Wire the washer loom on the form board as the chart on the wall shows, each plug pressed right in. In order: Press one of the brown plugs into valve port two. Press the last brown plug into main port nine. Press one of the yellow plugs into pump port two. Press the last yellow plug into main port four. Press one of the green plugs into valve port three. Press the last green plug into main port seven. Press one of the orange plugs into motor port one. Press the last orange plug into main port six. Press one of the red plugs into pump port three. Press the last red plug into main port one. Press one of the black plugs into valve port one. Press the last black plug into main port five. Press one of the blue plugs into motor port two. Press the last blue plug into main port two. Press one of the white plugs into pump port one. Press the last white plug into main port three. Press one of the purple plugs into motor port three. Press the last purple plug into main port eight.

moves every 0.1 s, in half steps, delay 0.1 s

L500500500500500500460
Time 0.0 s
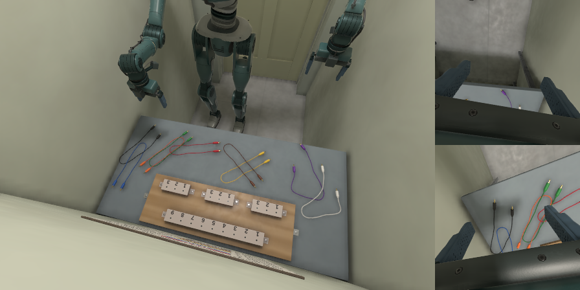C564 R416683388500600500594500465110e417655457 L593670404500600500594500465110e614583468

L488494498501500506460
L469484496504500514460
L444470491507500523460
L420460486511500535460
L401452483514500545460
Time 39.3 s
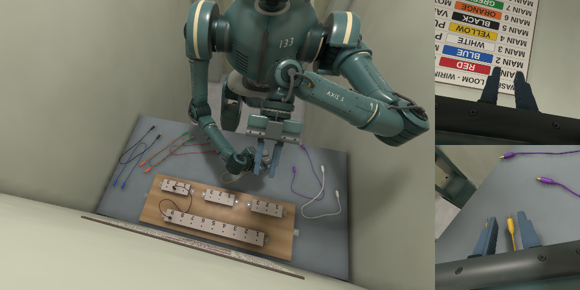C564 R539717333565567536548500412032e466690378 L517618283481557420597500476023e595613311

hold
hold
R500510500500500500487
R502520501
R503530503
R503536503
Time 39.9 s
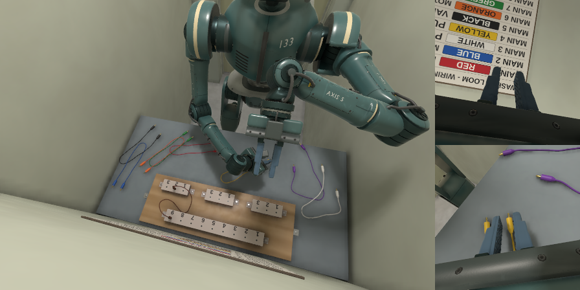C564 R539720333566567536548500412019e466690379 L517618283481557420597500476023e595613311

R500534502
R500526500
R500518500
R500512500
R500506500
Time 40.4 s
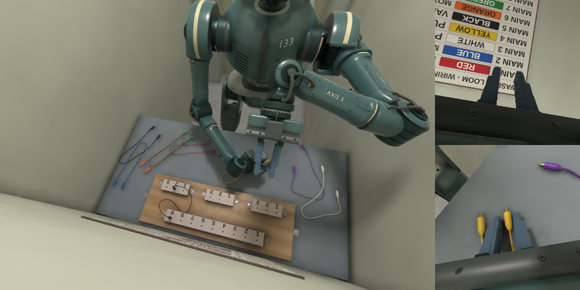C564 R539727334566567536548500412019e467691380 L517618283481557420597500476023e595613311

hold
hold
R500504500500500502481
hold
hold
hold
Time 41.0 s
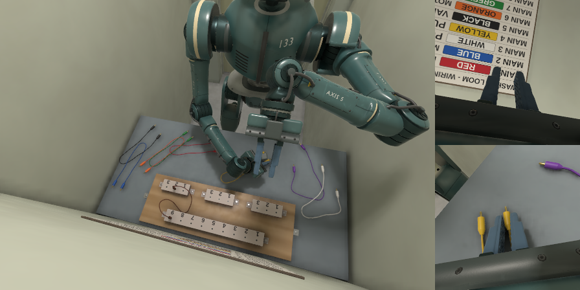C564 R539727334565567536548500412011e467691380 L517618283481557420597500476023e595613311

hold
hold
R501484496498500500500
R500462490492498502500
R498438484477494506500
R497426480463490509500
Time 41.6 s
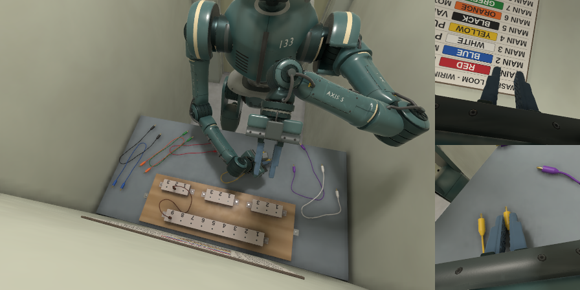C564 R539725333565567535548499412008e467690379 L517618283481557420597500476023e595613311

R497424472453484512500
R496430466450482514500
R495438462450480516500
R493446456451480518500
R494458450451480520500
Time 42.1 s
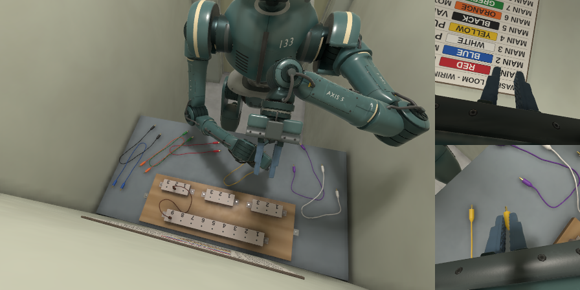C564 R538705325553584511562471427008e463685371 L517618283481557420597500476023e595613311

R494468444454480522500
R493478440454478524500
R492486436455478526500
R492492434455478528500
R489496433458478529500
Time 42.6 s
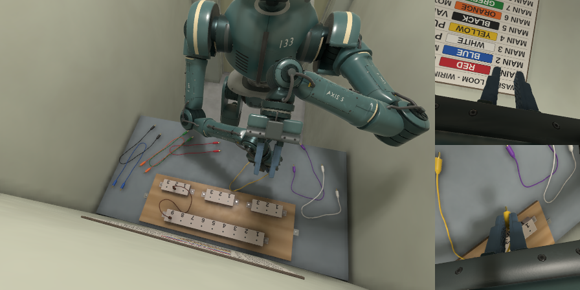C564 R536697310534592481581461457008e461676361 L517618283481557420597500476023e595613311

R489500431458480531500
R490504428459480533500e501464471
R490512426461480534500
R490522426462480536500
R489540433464482536500
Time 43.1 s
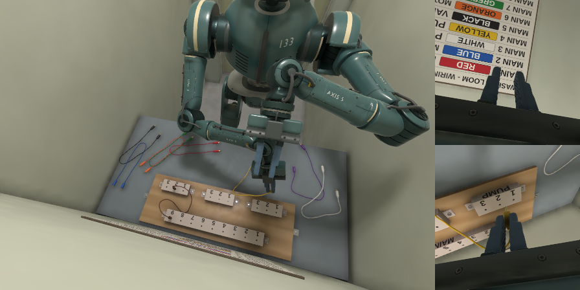C564 R534698291514586451597477487008e462667353 L517618283481557420597500476023e595612311

R490554445469484532500
R494558468481490521500
R500550490492496510500
R500530498
R500512500
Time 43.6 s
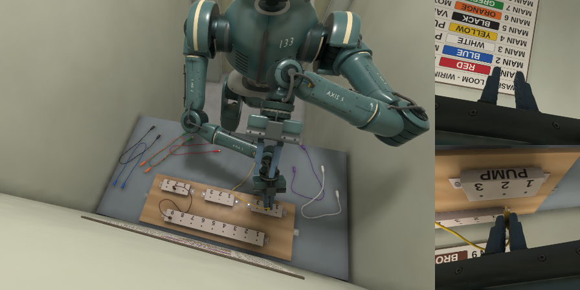C564 R532710279501575433600500502008e466667352 L517618283481557420597500476023e595613311

hold
hold
hold
hold
R501506504
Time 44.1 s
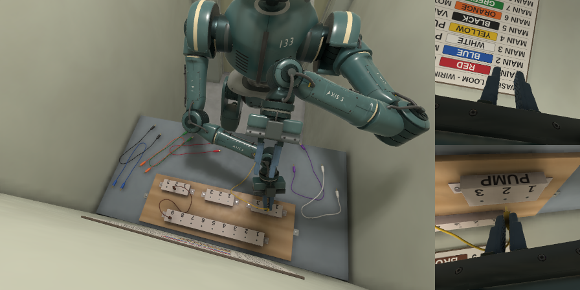C564 R532712279501575433600500502008e466668353 L517618283481557420597500476023e595613311

R501512506
R501514506
R500514502e500500500
R500510498
R499504496
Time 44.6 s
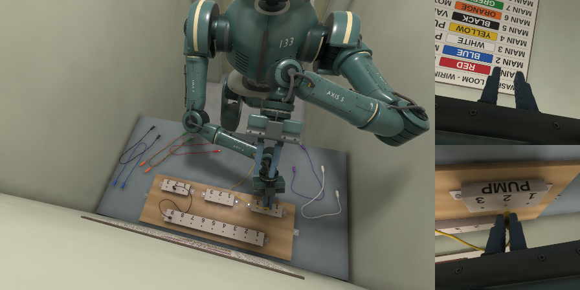C564 R532715280501575434600500502008e466669353 L517618283481557420597500476023e595613311

R500506498
R500510500502500500500
R499516502
R497520503504502501500
R497516503
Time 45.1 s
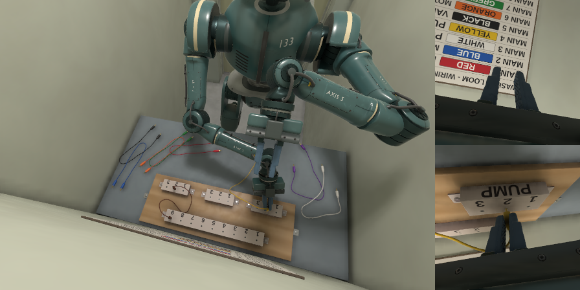C564 R532716279502575434600500502007e467669353 L517618283481557420597500476023e595613311

hold
hold
R495524503
R495532503507500502500
R493536506509500502500
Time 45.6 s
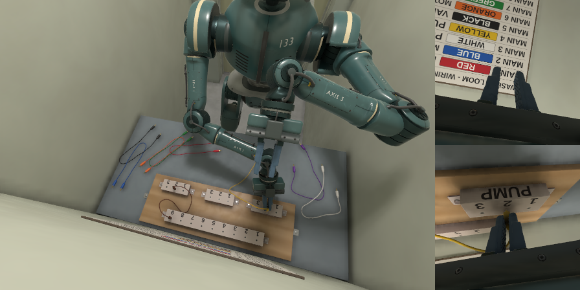C564 R532717279501575434600500502007e467669354 L517618284481557420597500476023e595613311

R491538506511502501500
R491544506511502503500
R489548507513502503500
hold
hold
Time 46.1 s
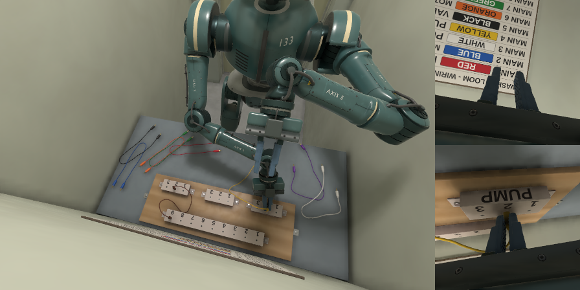C564 R532718279501574433600500502007e468670354 L517618284481557420597500476023e595613311

R491536506511502501500
R495526503509500502500
R497516503506500500500
R498508500504500499500
R498502500502500500500
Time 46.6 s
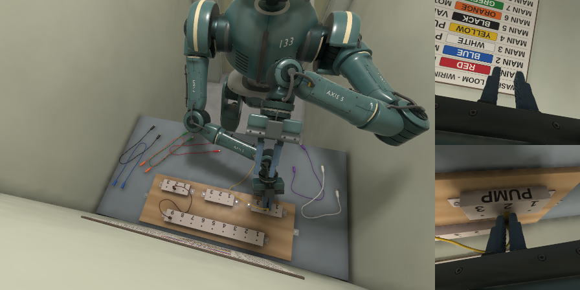C564 R532718279501575433600500502007e467670354 L517618283481557420597500476023e595613311

R500498500500500500500e497494497
hold
hold
R500496500498500500515
hold
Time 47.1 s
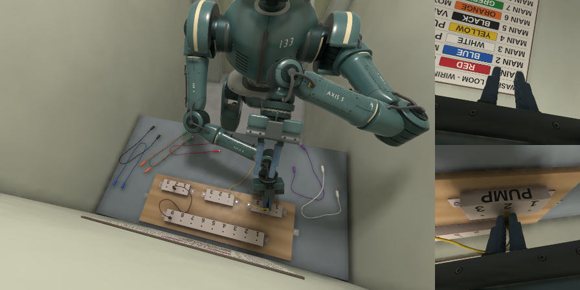C564 R532718279502575434600499502007e467669354 L517618283481557420597500476023e595613311

R500498500
hold
R500498502
R501484512
R499468527502500500500
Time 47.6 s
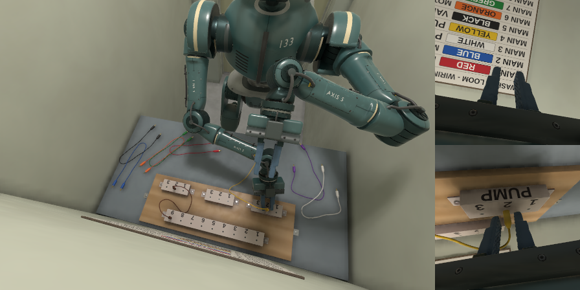C564 R533716280502574433600500502022e467669354 L517618283481557420597500476023e595613311

R499454548513504493500
R500450566525506485510
R500462576538508480500e478500503
R501482580546512476500e483504506
R503496578551514475500e493512512
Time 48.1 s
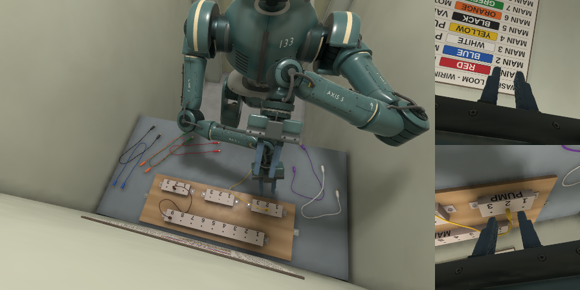C564 R532706295508586449599488496032e461669355 L517618283481557420597500476023e595613311

R502506574554514476500
R501512570554514478500
R502512567553514481500
R502512565553514483500
R501510564554514485500
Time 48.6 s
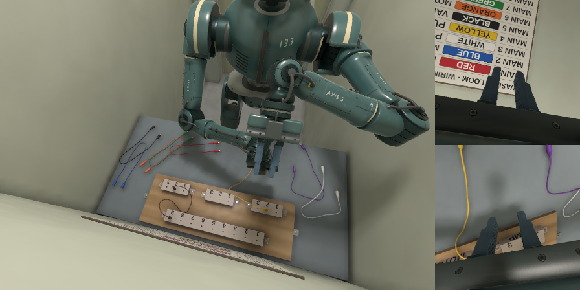C564 R533707314523597492593476474032e460674359 L517618283481557420597500476023e595613311

R501510564554514486500
R502512565554514486500e506518517
R502514567555514488500e490508509
R500514568555512490500e478498503
R500516566552510493500e486506512
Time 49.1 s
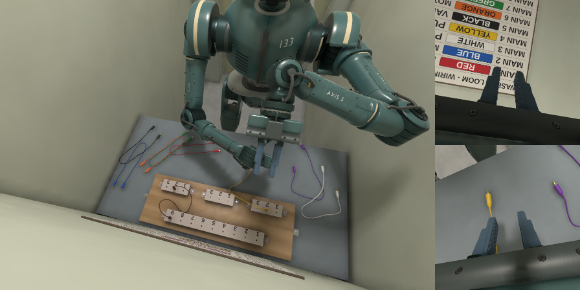C564 R533710330535588532587483453032e461679363 L517618283481557420597500476023e595613311

R499522564548510494500e492512516
R502530549538508497500e493508512
R501532529526504498500e500506506
R499520511514502499500
hold
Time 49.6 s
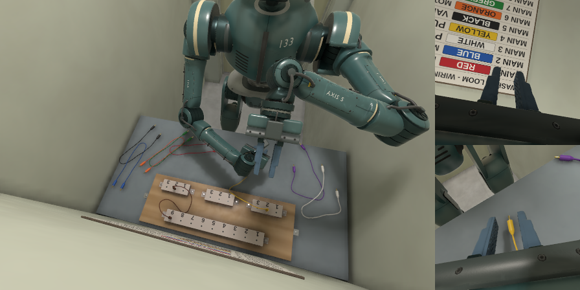C564 R533717345542567561582500443032e459680366 L517618283481557420597500476023e595613311

R500500500
hold
R500502500500500500488
R500510500
R500520500
R500530498
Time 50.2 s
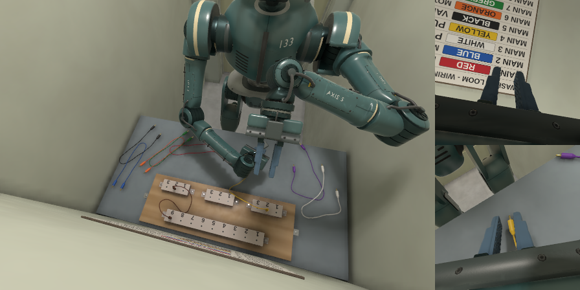C564 R533719345543566561582501442020e459681366 L517618283481557420597500476023e595613311

R500536498
R500534500
R500528500
R500518500
R500510500
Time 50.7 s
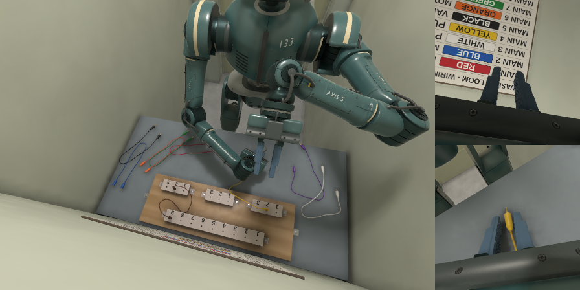C564 R533726345543566561582500443020e461682367 L517618283481557420597500476023e595613311

R500506500
hold
hold
R500504500498500500480
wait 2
R501504498500500500500
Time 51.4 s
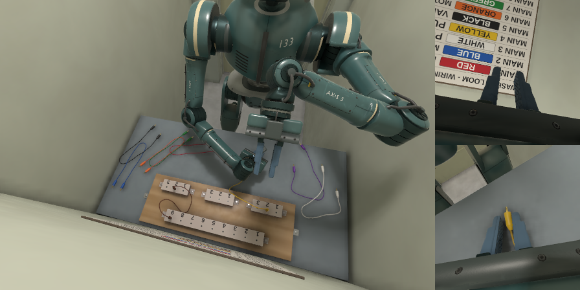C564 R533727345543567561582500443011e461682368 L517618283481557420597500476023e595613311

hold
hold
hold
hold
R498484492498500500500
R494462483494500501500
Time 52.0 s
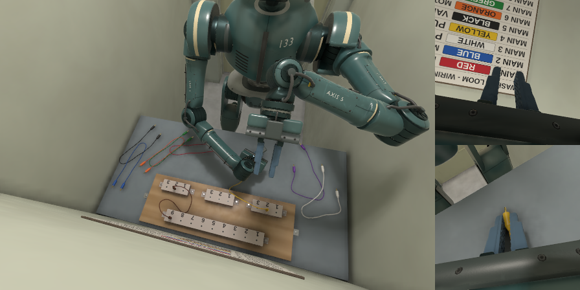C564 R533727345542566562582500443010e461682367 L517618283481557420597500476023e595613311

R486434470484498502500
R478418462474496502500
R470408448464494503500
R465406433458490504500
R457414420452488508500
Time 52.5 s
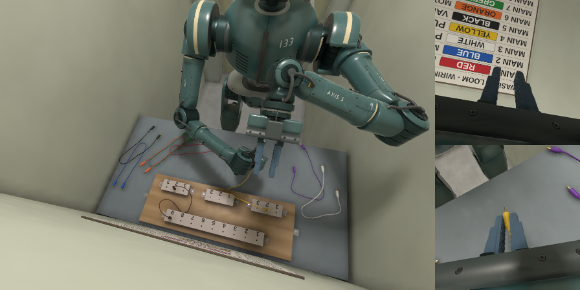C564 R527707334539580546584489447010e455676363 L517618283481557420597500476023e595613311

R453428411447488509500
R449444403445486512500
R446456400446486513500
R448468398448486513500e469452483
R445476396446486515500e468458489
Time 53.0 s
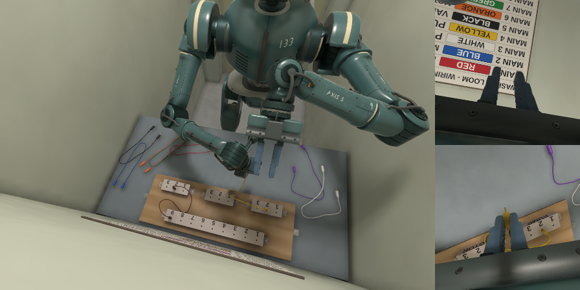C564 R516692311528595510591477465010e447662354 L517618283481557420597500476023e595613311

R445484394447486517500e474468494
R442492393447486519500e477476499
R441504389448486521500e482484502
R441514385448488523500e486492503
R444536390452488522500
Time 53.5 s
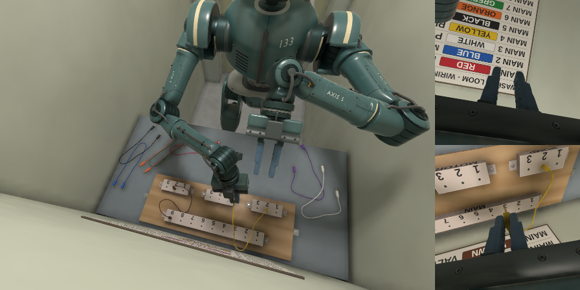C564 R499689279512592462598483491010e441653352 L517618283481557420597500476023e595612311

R449558403458490521500
R462580431466492519500
R478590460471494515500
R489580482482496509500
R499560494
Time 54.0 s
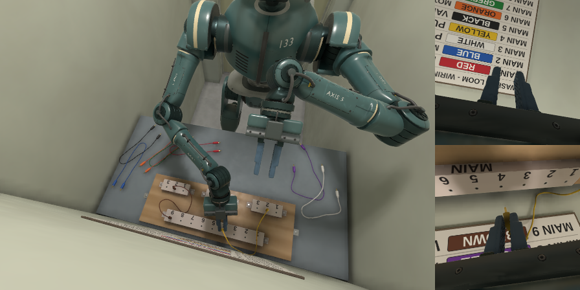C564 R489706260502576435600499502010e442659355 L517618283481557420597500476023e595613311

R502534500498500500500
R502514501
hold
hold
R501508504
R501514504501500498500
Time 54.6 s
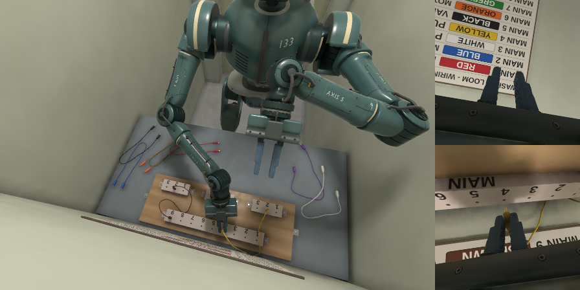C564 R489712260501574433600500502010e443663356 L517618283481557420597500476023e595613311

R499516504
R500514502
R500510498
R499506496
R498508499
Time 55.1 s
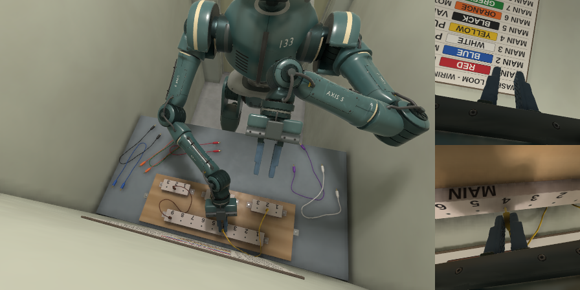C564 R489715260502575434600499502010e444664357 L517618283481557420597500476023e595613311

R498512500e501496496
R499518502504502501500e503498497
R497522505e506502499
hold
R497518505
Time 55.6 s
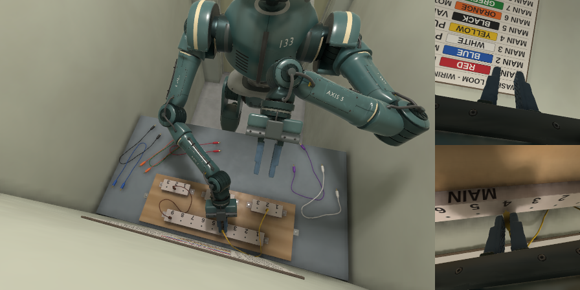C564 R489717260502575434600499502010e445664356 L517618284481557420597500476023e595613311

hold
hold
R497528505506500500500
R496538507508500500500
R494542508511502501500
R494546510513502501500
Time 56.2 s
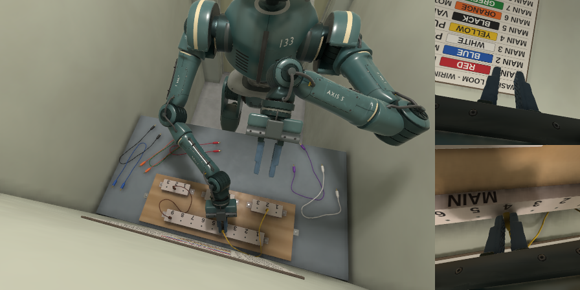C564 R489718260502575434600499502010e445664357 L517618284481557420597500476023e595613311

R493552512
R493558512515502502500
R493558512515502502500
hold
hold
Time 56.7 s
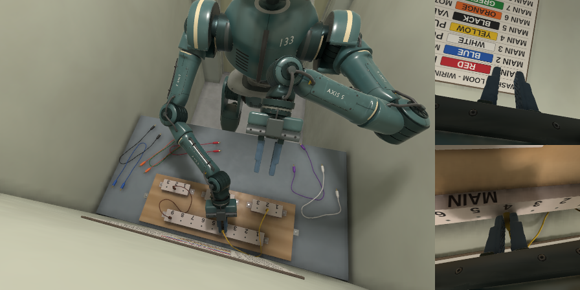C564 R489718260502574433600499502010e445664357 L517618284481557420597500476023e595613311

R494546510513502501500
R495532505510500500500
R497522503506500500500
R499512502504500501500
R500504500502500500500
R500498498500500500500
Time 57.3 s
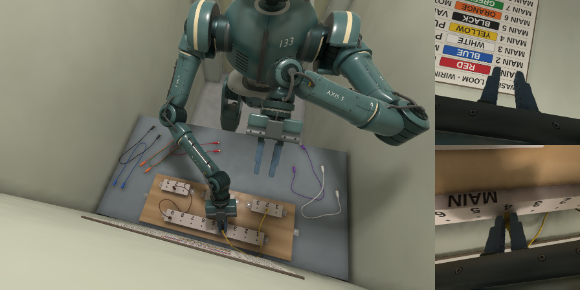C564 R489718260502574433600499502009e445665357 L517618284481557420597500476023e595613311

hold
hold
R500496498500500500512
hold
hold
hold
